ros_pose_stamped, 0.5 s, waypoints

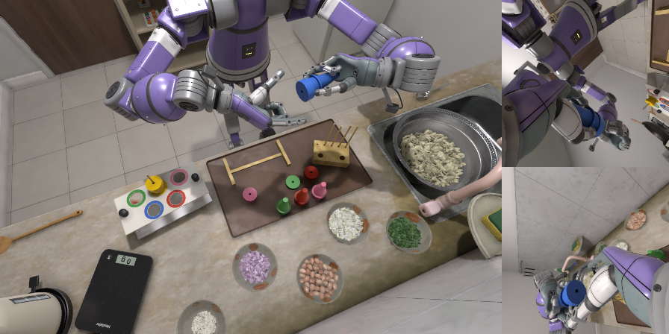R 469 -43 397, -17 99 1, 87 15 -47, 72, tips 15 -12 123, 15 105 124, 7 44 75, -10 41 66. L 456 18 399, 11 -99 1, 96 11 24, 32, tips 16 -22 124, 24 -68 125, 8 -70 125, -10 -43 55. Base. Camera 814 -256 855, -42 13 -90, 34 94 -2
right_pose: {position: {x: 0.4686, y: -0.0433, z: 0.3972}, orientation: {x: -0.571, y: -0.414, z: -0.315, w: 0.636}}
right_gripper: {position: 0.0718}
right_thumb: {thumb_x: 0.0150, thumb_y: -0.0123, thumb_z: 0.1230}
right_index: {index_x: 0.0150, index_y: 0.1053, index_z: 0.1235}
right_middle: {middle_x: 0.0065, middle_y: 0.0436, middle_z: 0.0747}
right_ring: {ring_x: -0.0098, ring_y: 0.0406, ring_z: 0.0657}
left_pose: {position: {x: 0.4563, y: 0.0183, z: 0.3986}, orientation: {x: 0.532, y: 0.462, z: -0.406, w: 0.582}}
left_gripper: {position: 0.0319}
left_thumb: {thumb_x: 0.0156, thumb_y: -0.0219, thumb_z: 0.1239}
left_index: {index_x: 0.0240, index_y: -0.0681, index_z: 0.1249}
left_middle: {middle_x: 0.0081, middle_y: -0.0696, middle_z: 0.1247}
left_ring: {ring_x: -0.0100, ring_y: -0.0430, ring_z: 0.0555}
base: {forward: 0.0000, left: 0.0000, turn_left: 0.000}

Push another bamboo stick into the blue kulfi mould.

right_pose: {position: {x: 0.4663, y: -0.0240, z: 0.3762}, orientation: {x: -0.555, y: -0.485, z: -0.303, w: 0.604}}
right_gripper: {position: 0.0466}
right_thumb: {thumb_x: 0.0150, thumb_y: 0.0029, thumb_z: 0.1242}
right_index: {index_x: 0.0150, index_y: 0.0818, index_z: 0.1119}
right_middle: {middle_x: 0.0066, middle_y: 0.0434, middle_z: 0.0740}
right_ring: {ring_x: -0.0098, ring_y: 0.0406, ring_z: 0.0658}
left_pose: {position: {x: 0.4702, y: 0.0402, z: 0.3988}, orientation: {x: 0.572, y: 0.435, z: -0.329, w: 0.613}}
left_gripper: {position: 0.0166}
left_thumb: {thumb_x: 0.0226, thumb_y: -0.0629, thumb_z: 0.1069}
left_index: {index_x: 0.0209, index_y: -0.0480, index_z: 0.1178}
left_middle: {middle_x: 0.0052, middle_y: -0.0496, middle_z: 0.1157}
base: {forward: 0.0001, left: -0.0002, turn_left: 0.000}
